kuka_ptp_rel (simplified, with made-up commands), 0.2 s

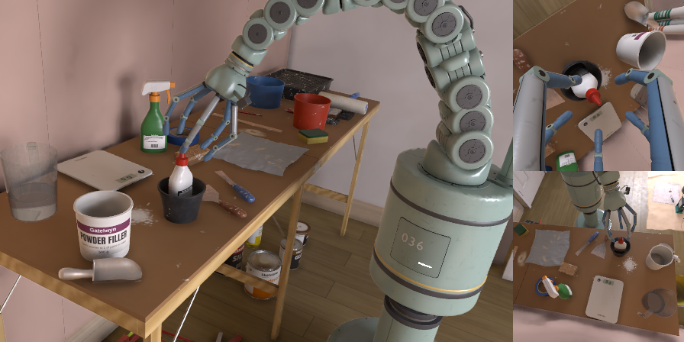R joints 56 11 -6 19 19 14 16, 462 -471 193, 35 -31 -88, 21 -89 40, 96, tips 0 -54 191, 51 -16 192, 32 45 192, -31 43 192, -51 -17 192. Torso joints 43. Camera 1163 252 604, -73 -54 -42, -63 77 11

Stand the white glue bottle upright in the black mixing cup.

PTP_REL {A1 -0.53, A2 -1.63, A3 0.41, A4 0.99, A5 -0.10, A6 0.36, A7 -0.45}
GRIP(100.6)
